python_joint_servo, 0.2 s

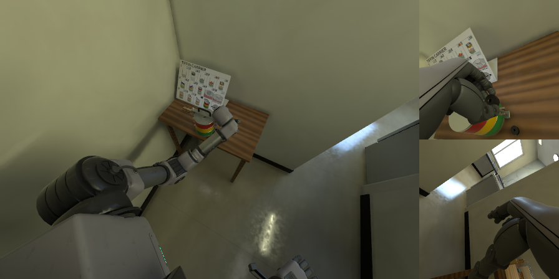R joints -29 12 132 159 53 -170, 362 -267 156, 25 -40 -88, 96 2 27, 96, tips 15 -12 123, 26 105 124, 5 106 125, -16 106 122, -40 102 103. L joints 18 11 93 -18 -84 46, 549 423 223, 4 4 -100, -65 -76 -5, 17, tips 15 -30 124, 22 -62 125, 5 -63 125, -12 -43 56, -28 -40 51. Torso joints 587. Base. Head 55 60. Camera 198 55 883, 28 41 -87, 82 -57 0
right.servo_j([-0.499, 0.218, 2.301, 2.783, 0.934, -2.968])
right.gripper.move(0.096)
right.move_thumb(0.015, -0.012, 0.123)
right.move_index(0.026, 0.105, 0.124)
right.move_middle(0.005, 0.106, 0.125)
right.move_ring(-0.016, 0.106, 0.122)
right.move_little(-0.040, 0.102, 0.103)
left.servo_j([0.316, 0.197, 1.630, -0.314, -1.460, 0.804])
left.gripper.move(0.017)
left.move_thumb(0.015, -0.030, 0.124)
left.move_index(0.022, -0.062, 0.125)
left.move_middle(0.005, -0.063, 0.125)
left.move_ring(-0.012, -0.043, 0.056)
left.move_little(-0.028, -0.040, 0.051)
torso.move(0.587)
base.move(0.000, 0.000, 0.000)
head.move(0.967, 1.049)

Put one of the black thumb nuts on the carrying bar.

right.servo_j([-0.500, 0.218, 2.302, 2.782, 0.934, -2.968])
left.servo_j([0.398, 0.229, 1.544, -0.387, -1.580, 0.983])
left.gripper.move(0.002)
left.move_thumb(0.016, -0.041, 0.121)
left.move_index(0.022, -0.057, 0.124)
left.move_middle(0.005, -0.056, 0.123)
left.move_little(-0.027, -0.040, 0.051)
